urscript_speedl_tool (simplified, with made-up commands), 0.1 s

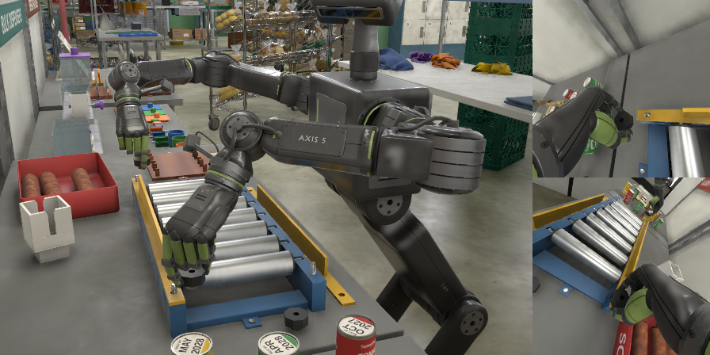R -308 411 1335, 2 100 1, 32 0 -95, 19, tips 15 22 124, 15 68 126, 7 44 64, -10 41 57, -22 41 52. L -112 407 751, -1 100 0, 65 0 76, 21, tips 15 -21 124, 16 -70 125, 6 -44 63, -10 -42 57, -22 -41 51. Base. Camera 1457, 0 32 95, 100 0 0

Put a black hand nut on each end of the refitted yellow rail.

right: speedl(in_tool([-0.062, 0.060, 0.003, -0.02, -0.04, -0.48]), a=5)
right: rq_move(243)
right: set_thumb([0.000, 0.000, 0.000])
right: set_index([0.000, 0.000, 0.000])
right: set_middle([0.000, 0.009, -0.010])
right: set_ring([0.000, 0.000, 0.000])
right: set_little([-0.005, 0.012, -0.010])
left: speedl(in_tool([0.067, -0.026, 0.009, -0.02, 0.01, -0.22]), a=5)
left: rq_move(238)
left: set_thumb([0.000, 0.000, 0.000])
left: set_index([0.000, 0.000, 0.000])
left: set_middle([0.000, 0.000, 0.000])
left: set_ring([0.000, 0.000, 0.000])
left: set_little([0.000, 0.000, 0.000])
set_base([0.000, 0.000, 0.00])
